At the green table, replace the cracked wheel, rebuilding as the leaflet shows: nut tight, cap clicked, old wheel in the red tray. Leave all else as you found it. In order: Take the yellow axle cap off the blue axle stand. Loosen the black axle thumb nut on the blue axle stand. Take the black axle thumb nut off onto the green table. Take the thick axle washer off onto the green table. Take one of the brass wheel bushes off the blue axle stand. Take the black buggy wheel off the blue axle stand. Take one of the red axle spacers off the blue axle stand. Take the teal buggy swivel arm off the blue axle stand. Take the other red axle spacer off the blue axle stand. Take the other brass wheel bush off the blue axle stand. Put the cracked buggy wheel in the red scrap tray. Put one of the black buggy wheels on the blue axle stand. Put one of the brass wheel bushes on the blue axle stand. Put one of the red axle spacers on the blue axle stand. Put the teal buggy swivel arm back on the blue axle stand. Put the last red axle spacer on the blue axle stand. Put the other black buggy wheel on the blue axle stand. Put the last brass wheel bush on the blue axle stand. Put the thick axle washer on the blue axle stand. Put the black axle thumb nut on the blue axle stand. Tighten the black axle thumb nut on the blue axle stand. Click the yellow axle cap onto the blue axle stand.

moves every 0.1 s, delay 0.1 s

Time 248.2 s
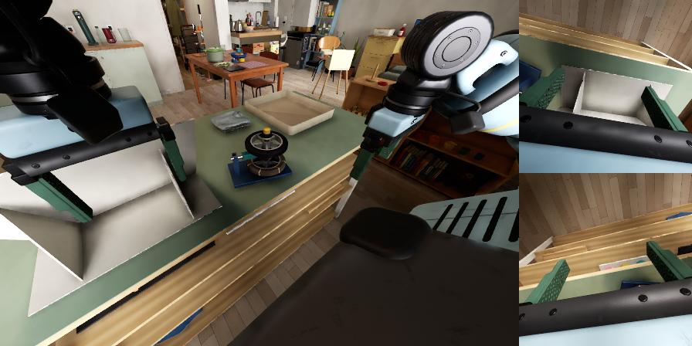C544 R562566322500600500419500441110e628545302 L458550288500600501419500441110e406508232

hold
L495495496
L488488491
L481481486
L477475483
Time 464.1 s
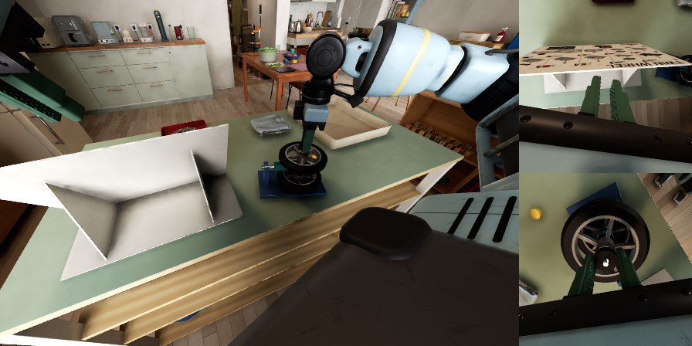C544 R533574351500600500479500402030e603525322 L441525301493585553599500512015e397502215

R499501501500551500500
R499500502499551500500
R499500502500552500500e499501501
R499500502500551500500
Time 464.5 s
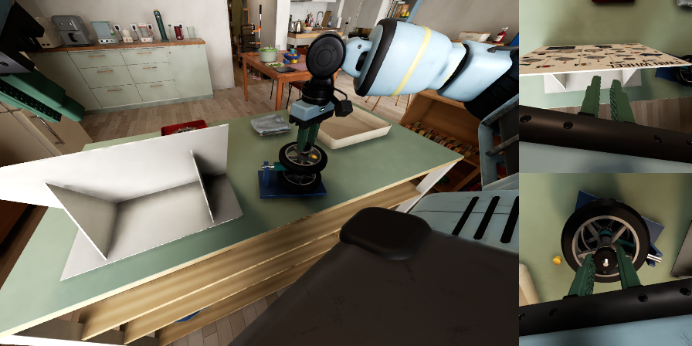C544 R533574350501600500415500447030e603523321 L441525301493585553599500512015e397502215

R499500502500551501500
R499500502501552500500
R499500502501551500500
R499500502500551500500
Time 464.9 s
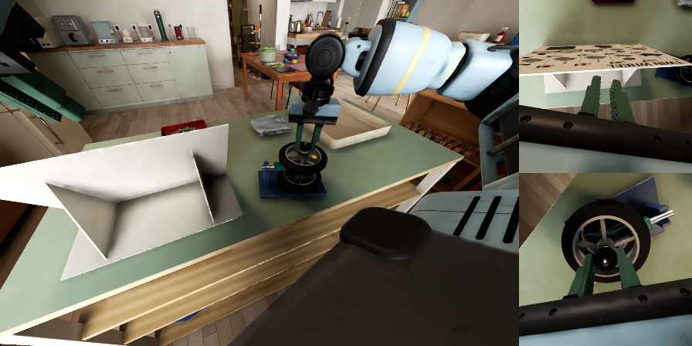C544 R533574350500600499402501522030e603523321 L441525301493585553599500512015e397502215

R500500502500552500500e500500500
R500500502501552500500
R500500502500552499500
R500500502500548499500
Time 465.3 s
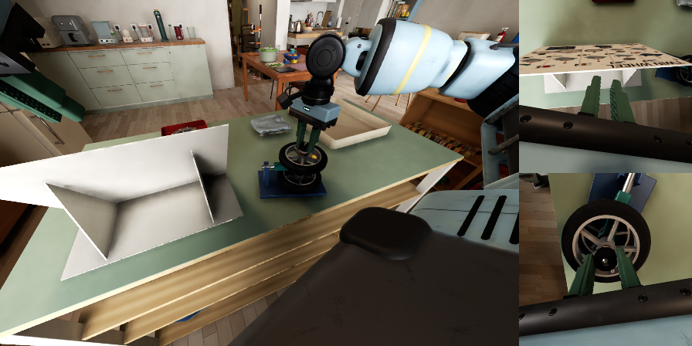C544 R532574350500600500447500585030e603522321 L441525301493585553599500512015e397502215

R500500501500530500500
R500500501500510500511
hold
hold
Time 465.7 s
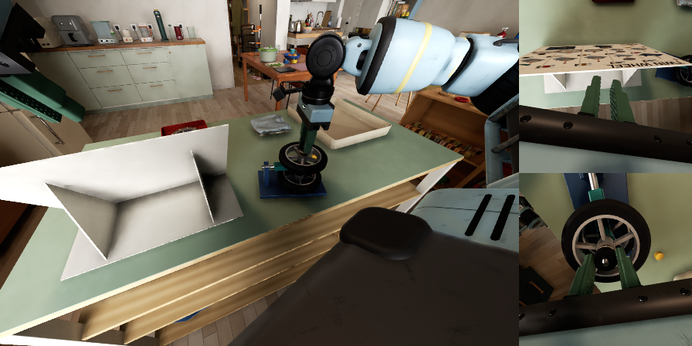C544 R532574350500600500490500600030e603520320 L441526301493585553599500512015e397502215

hold
hold
hold
R500500500500496500500
R500500500500478500500
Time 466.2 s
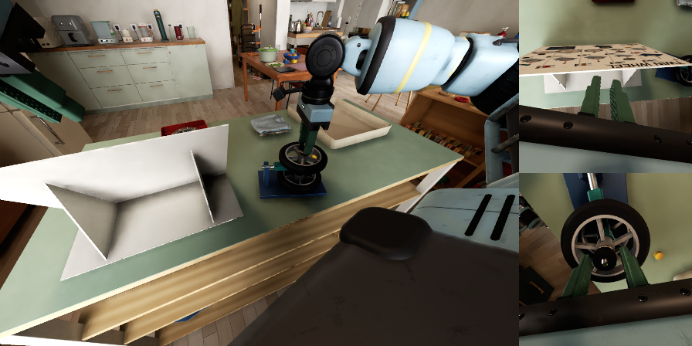C544 R532574351500600500489500599041e603520320 L441526301493585553599500512015e397502215

R500500500501459500500e500506502
R500500500501451500500
R500500500500449500500
R500500500500448500500
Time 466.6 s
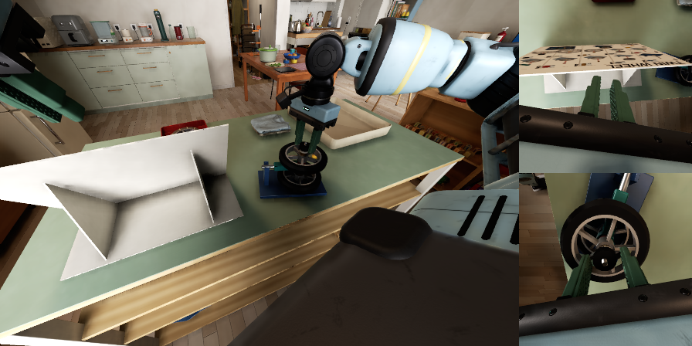C544 R532574351500600500434500575041e603522321 L441526301493585553599500512015e397502215

R500500500500449500500
R500500500500449500500
R500500500500449500500e501505501
R500500500500449500500
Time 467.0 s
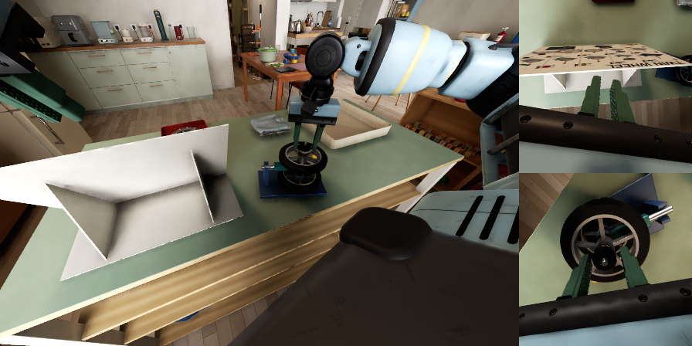C544 R532574351500600500400500506041e603522321 L441525301493585553599500512015e397502215

R500500500500449500500
R500499500500449501500
R500500500500448501500
R500501500500448500500e500505502
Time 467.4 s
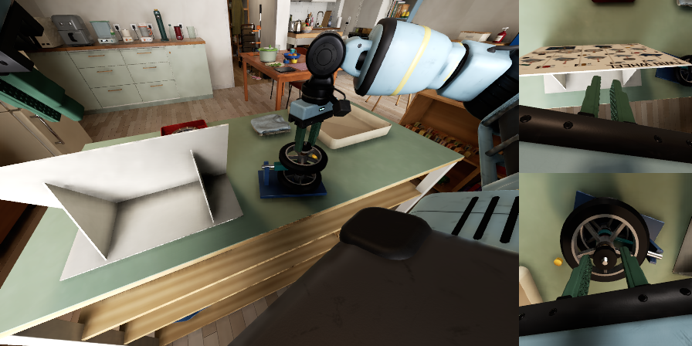C544 R532574350500600500425500434041e603523321 L441525300493585553599500512015e397502215

R500500500501449500500
R500500500501449500500
R500500500500449500500
R500500500500448500500
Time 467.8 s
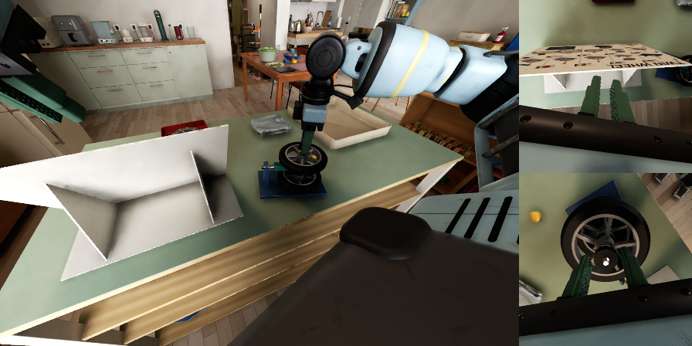C544 R532574351500600500493500400041e603525322 L441526301493585553599500512015e397502215

R500500500500448500500
R500500500500448500500e501505501
R500500500500448501500
R500501500500449501500
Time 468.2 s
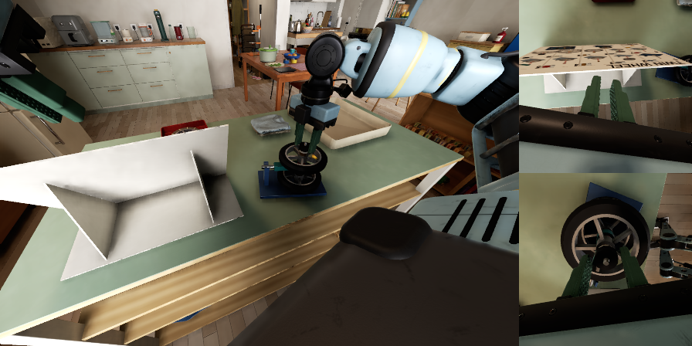C544 R532574351500600500566500425041e603526322 L441526301493585553599500512015e397502215

R500500500501449500500
R500500500501450500500
R500500500500448500500
R500500501500448500500e500504501
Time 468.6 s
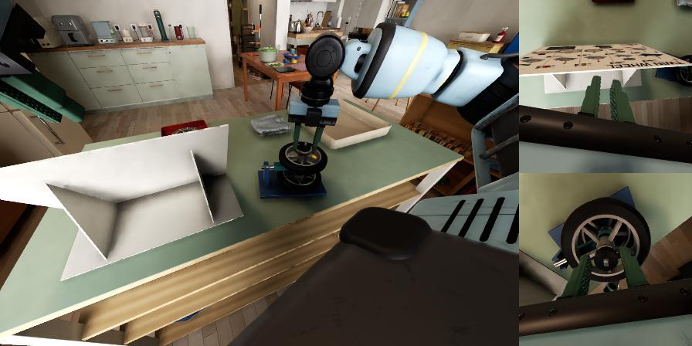C544 R532574351500600500600500494041e603526322 L441526301493585553599500512015e397502215

R500500500500449501500
R500500500500449501500
R500499500501453501500
R500500500501470500500
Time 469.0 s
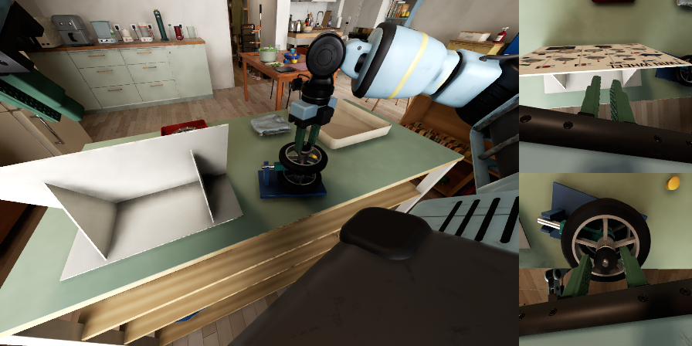C544 R532574351500600500576500565041e603527322 L441525300493585553599500512015e397502215

R500500500500490500500
hold
R500500500500500500460
hold
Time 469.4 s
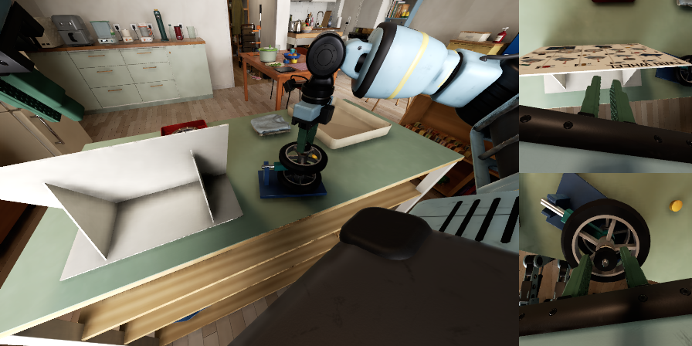C544 R532574351500600500563500578040e603527322 L441525300493585553599500512015e397502215

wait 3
R500501500
hold
hold
R500501500500522500500
R500501500500544500500e499502501
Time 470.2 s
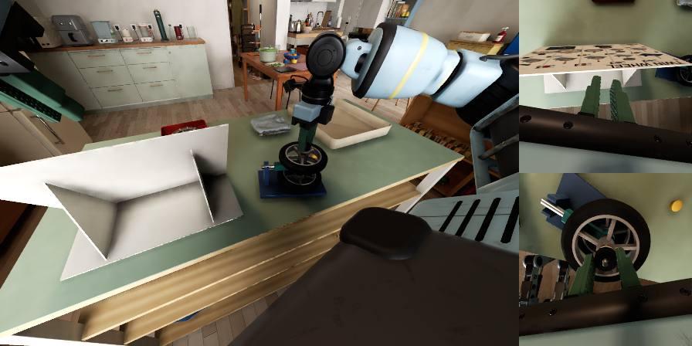C544 R532574351500600500567500575030e603527322 L441525300493585553599500512015e397502215

R500501500499551500500
R500501500499551500500
R500501500500551499500
R500501500500551500500
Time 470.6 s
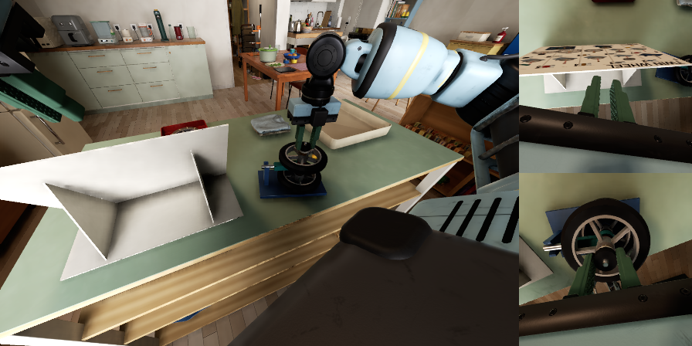C544 R533574351500600500600500507030e603527322 L441525301493585553599500512015e397502215

R499501500499551500500e500500500
R499501500499551500500
R499501500500552500500
R499501500500551500500
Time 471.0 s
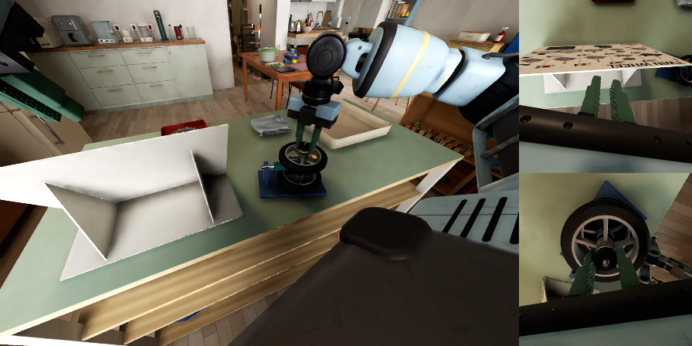C544 R533574351500600500576500435030e603526322 L441525300493585553599500512015e397502215

R499501500499551500500e499501501
R499501500499551500500
R498501501499552500500
R498501501499552500500
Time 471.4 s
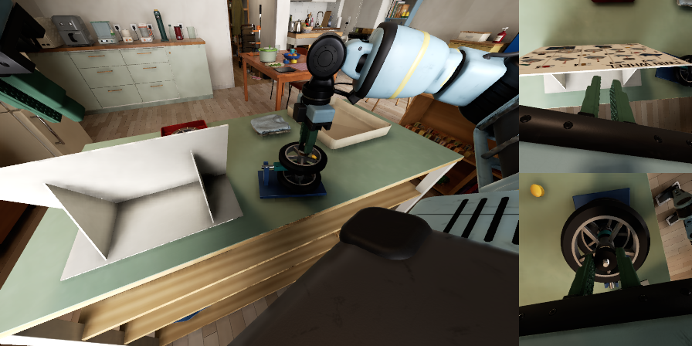C544 R533574350500600500508500400030e603526322 L441526301493585553599500512015e397502215

R498501501499551500500
R498501501499551500500e499498500
R499501501500552500500
R499501501500551500500
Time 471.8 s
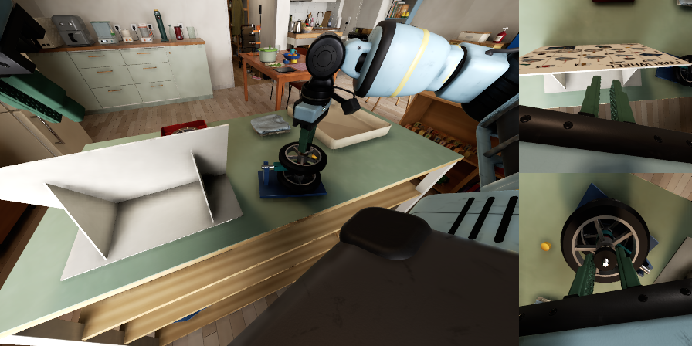C544 R532574350500600500435500424029e603524321 L441526301493585553599500512015e397502215

R499501501500552500500e500500500
R499501501500552500500
R499501501499551500500
R499501501499552500500
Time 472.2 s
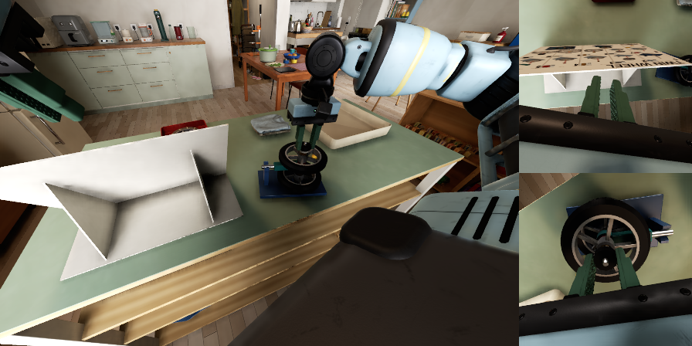C544 R532574350500600500400500493029e603523321 L441525300493585553599500512015e397502215

R499501501500552500500
R499500501500551500500e500500500
R499500501500551500500
R499500501500551500500
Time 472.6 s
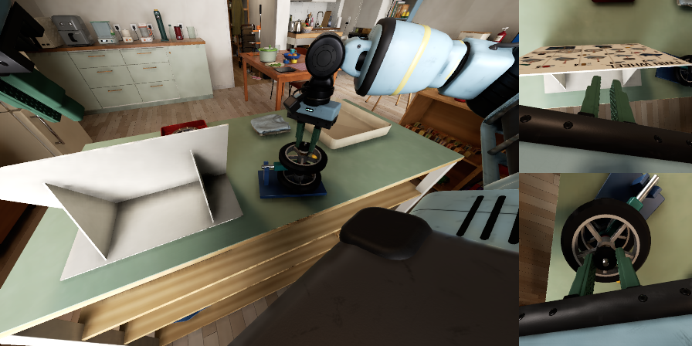C544 R533574350500600500424500565029e603522321 L441525300493585553599500512015e397502215

R499500501500552500500
R499500501500548500500e500499500
R499500501500530500500
R499500501500511500512
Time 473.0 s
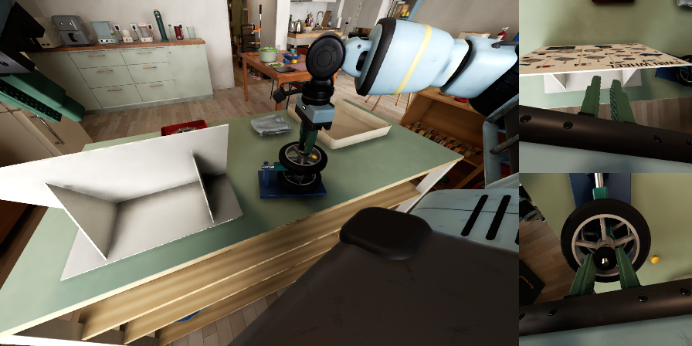C544 R533574350500600500486500599029e603521320 L441525301493585553599500512015e397502215

hold
hold
hold
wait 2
R500500500500496500500
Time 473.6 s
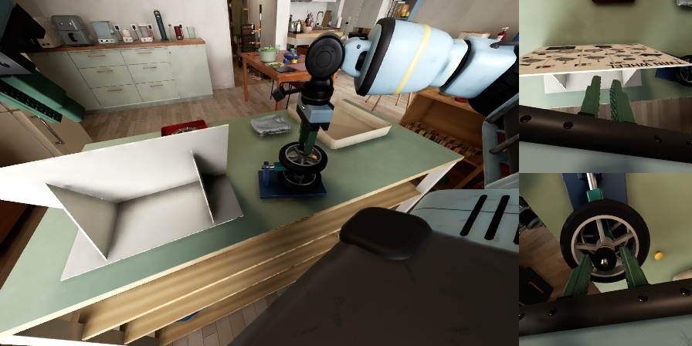C544 R532574351500600500490500600041e603521321 L441526301493585553599500512015e397502215

R500500500500478500500
R500500500500459500500
R500500500500450500500
R500500500500448500500
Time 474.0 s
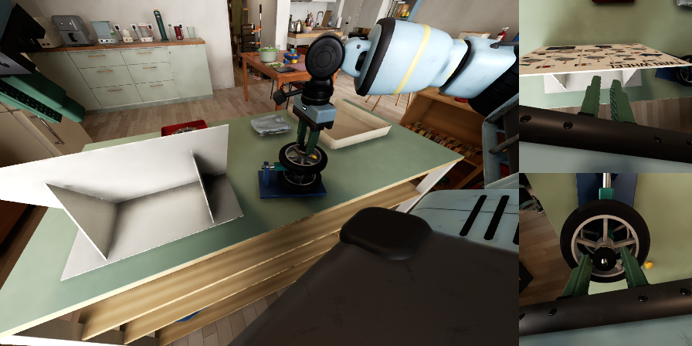C544 R532574351500600500459500591041e603521321 L441526301493585553599500512015e397502215

R500500500500448500500e501505501
R500500500500449500500
R500500500500449500500
R500500500500449501500
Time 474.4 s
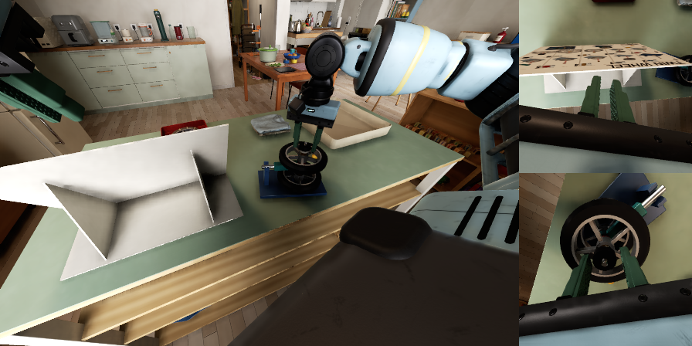C544 R532574350500600500406500535041e603523321 L441525300493585553599500512015e397502215

R500501500500448501500
R500501500500449500500e501504501
R500500500500449500500
R500500500500448500500
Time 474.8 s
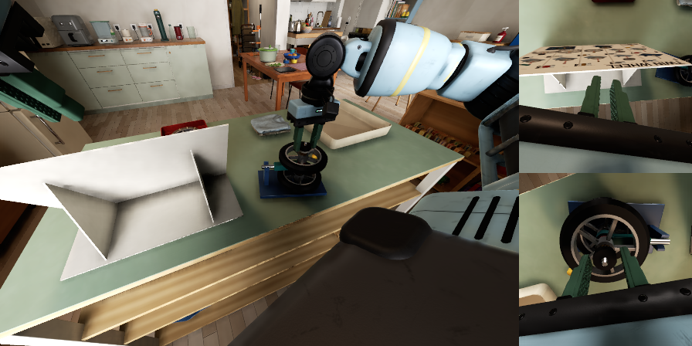C544 R532574350500600500409500459041e603524321 L441525301493585553599500512015e397502215

R500500500501449500500
R500500500501449500500e501505501
R500500500500449500500
R500500500500448500500
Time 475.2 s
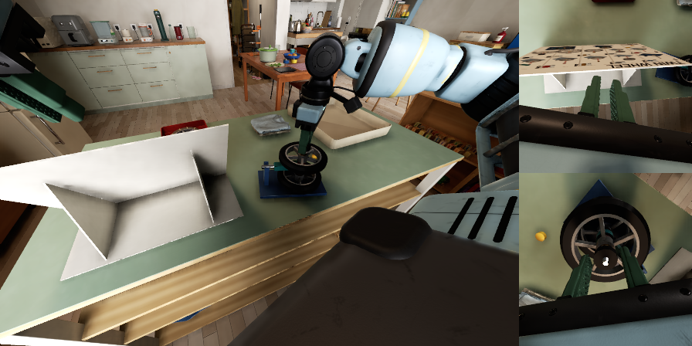C544 R532574351500600500464500407041e603525322 L441526301493585553599500512015e397502215

R500499500500448500500
R500500500500448500500
R500500500500449501500
R500500500500449501500e501505501
